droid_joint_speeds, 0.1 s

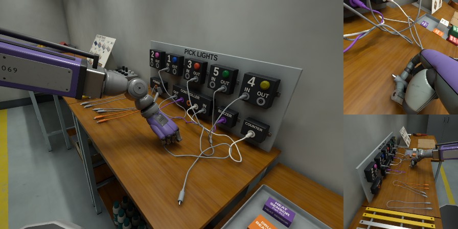R joints 19 73 29 -29 -46 83, 604 -241 1, 30 13 -94, 17 -98 -8, 0, tips 19 38 104, 19 57 102, 7 33 70, -8 29 63, -17 31 56. Torso joints 693. Base. Camera 232 -633 390, 61 65 -46, 75 -66 6

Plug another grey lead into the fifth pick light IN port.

[-0.01, 0.00, 0.008, -0.01, 0.00, 0.01, 1.00, -0.010, -0.037, 0.041, -0.015, 0.030, 0.035, 0.000, -0.013, -0.009, 0.000, 0.000, 0.000, -0.002, 0.000, -0.012, -0.001, 0.000, 0.000, 0.00]
